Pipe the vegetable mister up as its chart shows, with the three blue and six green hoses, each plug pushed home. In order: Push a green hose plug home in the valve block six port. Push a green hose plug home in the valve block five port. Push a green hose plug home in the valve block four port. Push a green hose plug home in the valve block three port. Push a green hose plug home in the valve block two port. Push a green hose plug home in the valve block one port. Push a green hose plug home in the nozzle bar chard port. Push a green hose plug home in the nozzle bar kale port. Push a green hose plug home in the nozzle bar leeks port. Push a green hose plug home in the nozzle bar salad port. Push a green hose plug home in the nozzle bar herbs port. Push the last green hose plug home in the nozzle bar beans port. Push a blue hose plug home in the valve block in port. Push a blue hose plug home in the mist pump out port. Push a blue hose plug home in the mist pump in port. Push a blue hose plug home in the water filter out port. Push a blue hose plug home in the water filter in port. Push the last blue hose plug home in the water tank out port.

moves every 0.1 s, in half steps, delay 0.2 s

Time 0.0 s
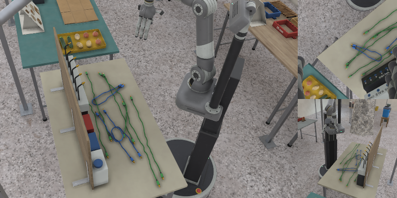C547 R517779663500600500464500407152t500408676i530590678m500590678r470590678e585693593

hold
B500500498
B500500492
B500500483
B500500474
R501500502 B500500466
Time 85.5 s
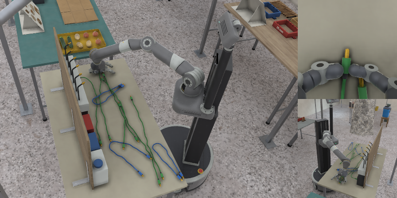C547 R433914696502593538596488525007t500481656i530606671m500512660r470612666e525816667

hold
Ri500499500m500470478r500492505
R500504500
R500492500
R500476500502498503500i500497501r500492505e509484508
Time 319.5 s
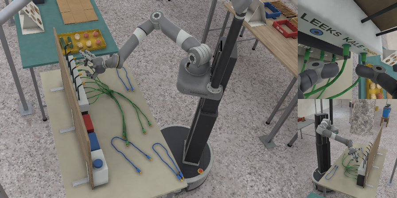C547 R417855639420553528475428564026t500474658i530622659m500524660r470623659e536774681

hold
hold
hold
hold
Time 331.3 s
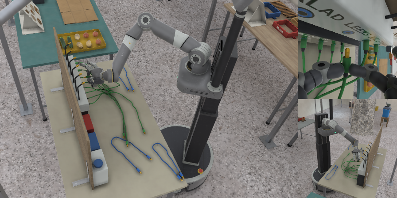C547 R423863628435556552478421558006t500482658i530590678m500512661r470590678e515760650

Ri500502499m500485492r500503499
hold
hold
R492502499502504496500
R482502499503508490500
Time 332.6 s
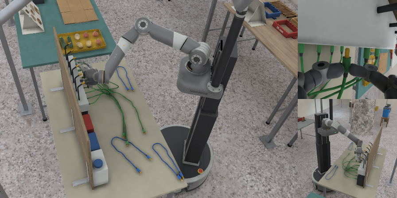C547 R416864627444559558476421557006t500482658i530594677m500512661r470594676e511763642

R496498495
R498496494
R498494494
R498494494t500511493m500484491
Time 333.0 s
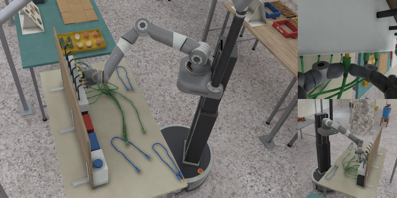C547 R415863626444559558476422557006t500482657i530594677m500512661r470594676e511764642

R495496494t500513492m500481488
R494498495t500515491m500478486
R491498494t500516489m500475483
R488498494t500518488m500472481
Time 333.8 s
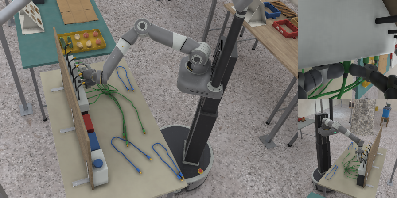C547 R414863625445559558476421557006t500482657i530594677m500512661r470594676e510765640

hold
R498498497t500511493m500482489
R499498498t500501499m500498499
Rt500499500m500501500
R499498498498498501500t500497500m500503500
R498500501496490508500t500496500m500503500
R499502506495480516500t500494500i500507497m500507499r500507497
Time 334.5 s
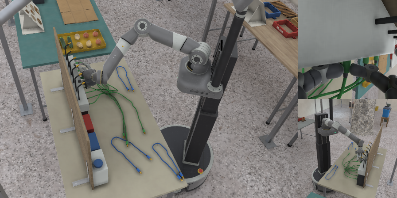C547 R414863624444559558476421557009t500481657i530594677m500514662r470594676e510764640

R502502509493476520500i500517491m500506499r500518490
R502504506491474522500t500498500i500522486m500504499r500520489e525500556
R501504504491474522500t500501500i500519487r500519487
R502504506492476519500i500513490r500514490
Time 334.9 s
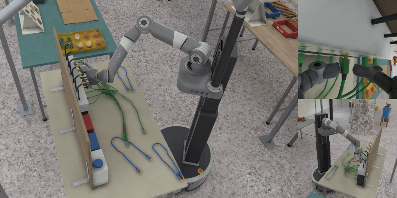C547 R413863625430554547477421557020t500476657i530606671m500520660r470606670e513763647

R502502503494484512500i500508493m500499500r500509493
Rt500502501i500505496r500505496
hold
Rt500500501i500502499m500496500
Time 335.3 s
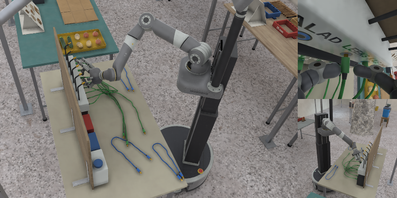C547 R413863625419547534478421557020t500477658i530622659m500520660r470623659e518764656

Rt500499500m500495500r500501499
Rm500495500
Rm500495500
Rm500495500
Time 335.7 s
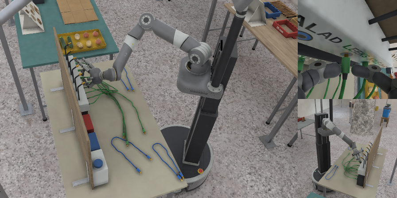C547 R413863625418547534478421557015t500477658i530623658m500516660r470624657e518764657

Rm500495500
Rt500505498i500501499m500495497r500499501
Rt500513494i500498502m500484490r500494505
R500502500t500519489i500495505m500475481r500493506
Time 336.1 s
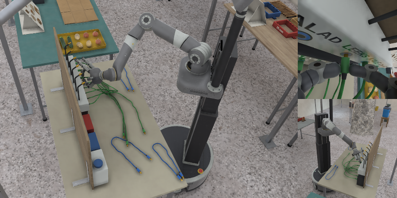C547 R413863625418547534478421557012t500476658i530623659m500512661r470625657e518764657

Rt500519488i500492507m500473479r500492506
Rt500519489i500491507m500471479r500492506
Ri500492506r500492506
Rt500518490i500493505r500492505
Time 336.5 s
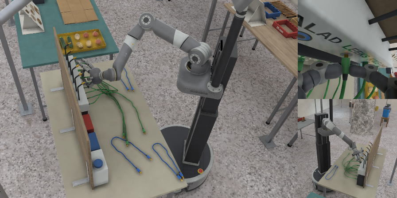C547 R413863625418547534478421557008t500480656i530616664m500511659r470617663e518764657

Ri500495503r500492505
R500500500i500496502r500492505
R496500498i500497502r500492505
R494498495t500518490i500495503r500492505
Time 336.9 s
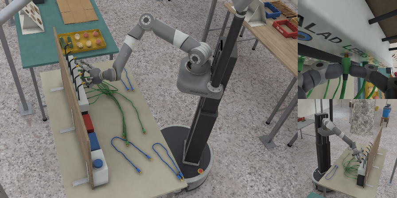C547 R413863625419547534478421557007t500481657i530608670m500512660r470607670e518764657

R490498493
R487498493
R484498492
R481498492i500498501
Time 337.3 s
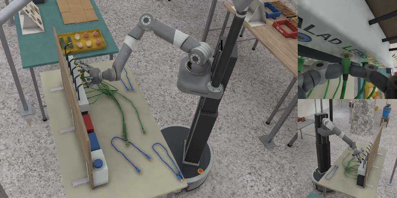C547 R413863625419547534478421557007t500481656i530603673m500512659r470599675e517764656

R479498489
R477498487e494508492
R480498490e496506495
Ri500498501e498506497
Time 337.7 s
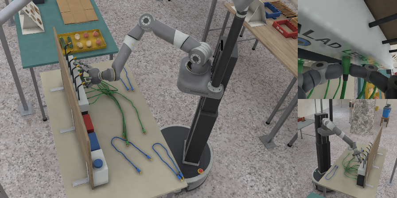C547 R411864625419547534478421557007t500481656i530601674m500512659r470598676e517764655

hold
hold
hold
R495498496
R504498499
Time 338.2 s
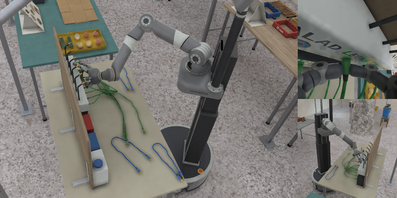C547 R411864625419548534478421558007t500481656i530600675m500512659r470598676e517765656

R504498499
hold
hold
R502498499t500510495m500483490
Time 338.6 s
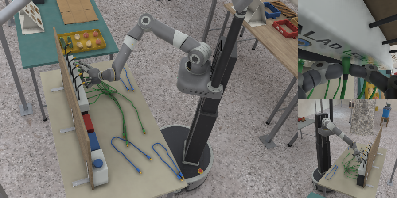C547 R411863625418547533478421557007t500481657i530599675m500512660r470598676e517765656

Rt500500499m500499500
Rt500499500m500501500
R500500500t500498500m500502500
Rt500497499m500503499
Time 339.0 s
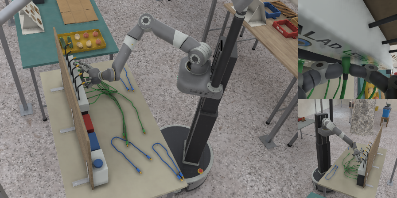C547 R412863624418547534478421557009t500480657i530599675m500512660r470598676e517765656

R500500500t500492500i500507496m500510499r500508496
Rt500492500i500515491m500511499r500515491
Rt500496501i500515490m500507500r500514491
Rt500501501i500512491r500511492
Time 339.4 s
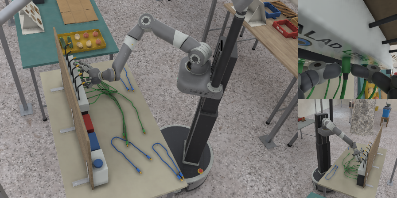C547 R412863625419547534478421557017t500476657i530601674m500517660r470600675e517765656

Ri500506495r500511491
Ri500507494r500511491
hold
Rm500499500
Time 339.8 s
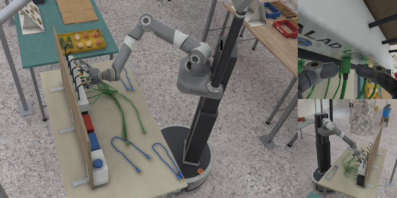C547 R412863625418547534478421557027t500473658i530613667m500524660r470616664e517765656

R499500498r500502498
R503500500
R508498501
R521490501497500500500
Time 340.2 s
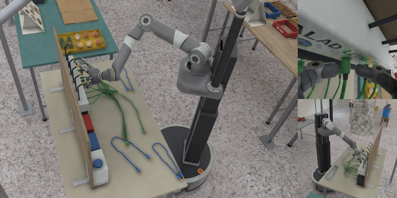C547 R412863624418547534478421557026t500474658i530614666m500523660r470624657e517765656

R538482496494500499500
R549474488492498496500
R555466476487498493500e528456524
R561468461486494491500t500491500m500509500
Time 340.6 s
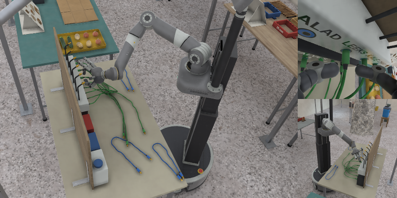C547 R418861624419549532477423560026t500474658i530614666m500523660r470624657e519762658

R564480449489486489500
R565494440490482487500e522462509
R565506437491480484500e517476509
R563522437493478485500e509488506
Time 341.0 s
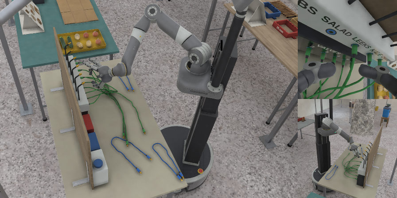C547 R431855614421557521467431564040t500468658i530614666m500531660r470625657e525752662

R557542443496478485500e499510506
R554556446496480485500e492528506
R552564450495482486500
R551566451497482487500
